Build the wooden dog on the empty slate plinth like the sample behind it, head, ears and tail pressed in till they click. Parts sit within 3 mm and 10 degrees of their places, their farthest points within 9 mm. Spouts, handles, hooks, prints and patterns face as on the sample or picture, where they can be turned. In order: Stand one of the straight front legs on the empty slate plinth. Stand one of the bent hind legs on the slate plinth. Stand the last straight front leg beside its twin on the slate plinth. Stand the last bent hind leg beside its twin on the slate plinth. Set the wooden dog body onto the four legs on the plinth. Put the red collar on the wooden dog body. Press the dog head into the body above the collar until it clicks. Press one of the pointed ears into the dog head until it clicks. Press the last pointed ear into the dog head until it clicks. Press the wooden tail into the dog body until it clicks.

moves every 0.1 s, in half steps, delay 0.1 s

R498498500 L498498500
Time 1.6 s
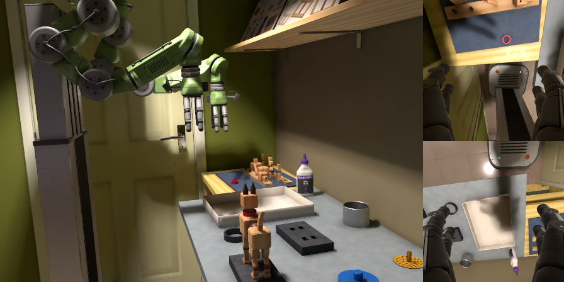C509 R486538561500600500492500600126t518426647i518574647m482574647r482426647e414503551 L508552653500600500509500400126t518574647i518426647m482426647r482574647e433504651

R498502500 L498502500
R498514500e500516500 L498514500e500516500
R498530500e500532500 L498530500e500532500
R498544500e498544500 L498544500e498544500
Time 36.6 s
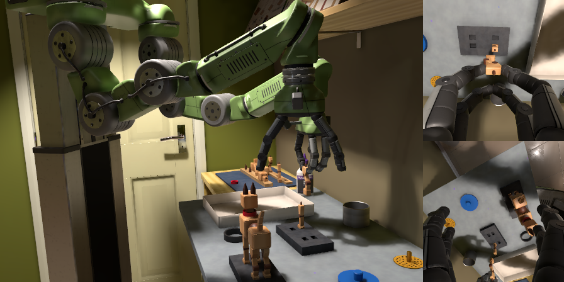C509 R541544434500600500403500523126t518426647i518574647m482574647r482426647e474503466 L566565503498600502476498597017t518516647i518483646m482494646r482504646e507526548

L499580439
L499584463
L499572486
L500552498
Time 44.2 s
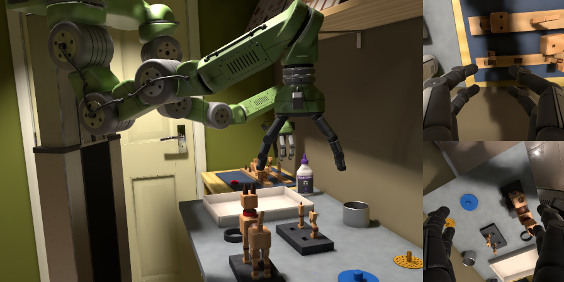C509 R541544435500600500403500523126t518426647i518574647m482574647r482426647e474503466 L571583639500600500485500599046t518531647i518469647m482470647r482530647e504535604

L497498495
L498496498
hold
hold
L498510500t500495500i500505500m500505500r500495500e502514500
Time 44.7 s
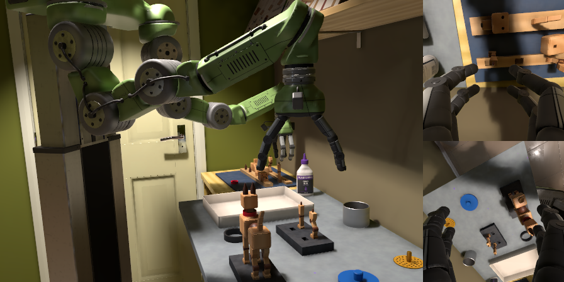C509 R541544435500600500403500523126t518426647i518574647m482574647r482426647e474503466 L571583638500600500485500599046t518531647i518469647m482470647r482530647e503535604

L498524498500502500500t500494500
L496534497t500494500i500505500m500505500r500495500
L498530500t500494500i500505500m500505500r500495500
L496526499t500494500i500505500m500505500r500495500
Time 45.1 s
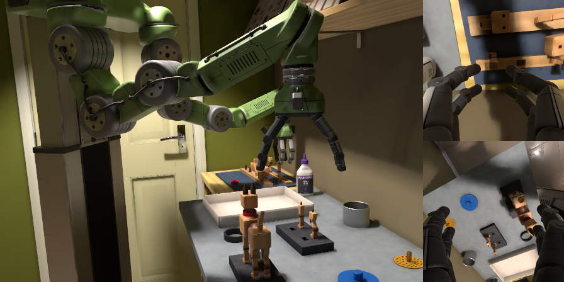C509 R541544435500600500403500523126t518426647i518574647m482574647r482426647e474503466 L571587638500600500486500599035t518525647i518473647m482474647r482526647e503538604

L498516500t500494500i500505500m500505500r500495500
Lt500494500i500505500m500505500r500495500
Lt500494500i500505500m500505500r500495500
Lt500494500i500505500m500505500r500495500
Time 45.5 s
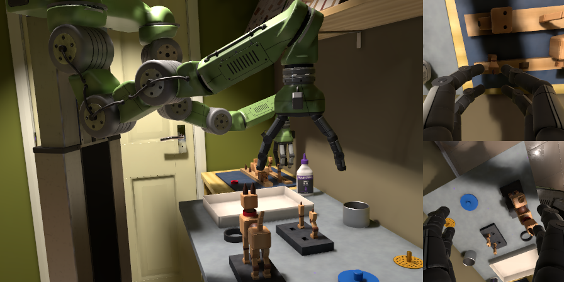C509 R541544435500600500403500523126t518426647i518574647m482574647r482426647e474503466 L571592638500600500486500599022t518517647i518479647m482480647r482520647e503540604

Lt500494500i500505500m500505500r500495500
Lt500494500i500505500m500505500r500495500
Lt500499500i500501500m500505500r500495500
Lt500500499m500505500r500495500
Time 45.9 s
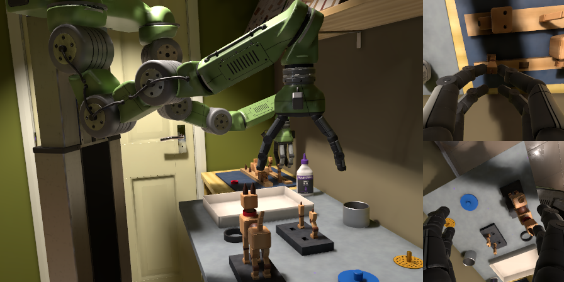C509 R541544435500600500403500523126t518426647i518574647m482574647r482426647e474503466 L571591638500600500486500599012t518511647i518483647m482486647r482514647e503540604

Lm500505500r500495500
Lm500505500r500495500
Lm500505500r500494500
Lt500496499i500506498m500504498r500496498
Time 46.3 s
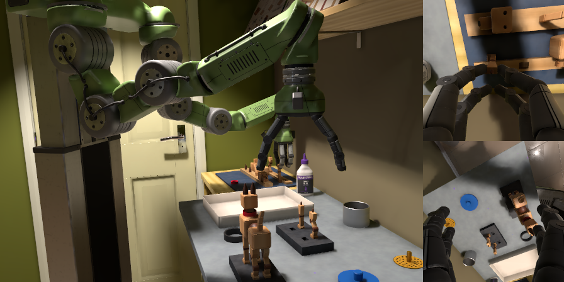C509 R541544435500600500403500523126t518426647i518574647m482574647r482426647e474503466 L571591638500600500486500599013t518512647i518483647m482491647r482509647e503540604

Lt500491497i500513495m500510495r500490495
Lt500487494i500520492m500517491r500484491
Lt500486493i500521491m500517490r500483490
L496496499t500486493i500521491m500518490r500482490
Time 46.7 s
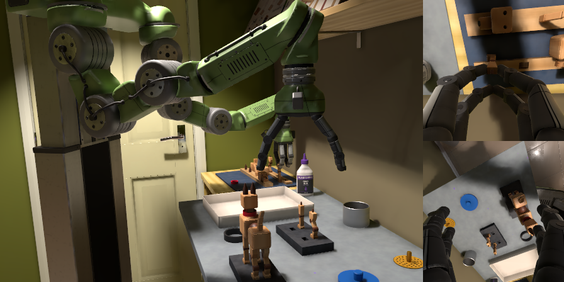C509 R541544435500600500403500523126t518426647i518574647m482574647r482426647e474503466 L571591638500600500486500599009t518510647i518485646m482494646r482506646e503540604

L496480499m500517491r500483491
L497460495
L497434483500506500500
L492420468500514500500
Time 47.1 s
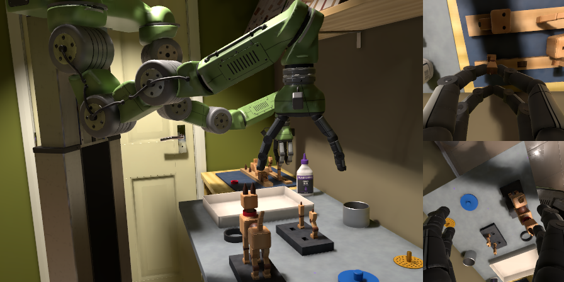C509 R541544435500600500403500523126t518426647i518574647m482574647r482426647e474503466 L571588638500600500485500599009t518510646i518485646m482495645r482505645e503539604

L489418441500526500500
L483430416500538500500
L480444397500550500500
L478458390500558502500
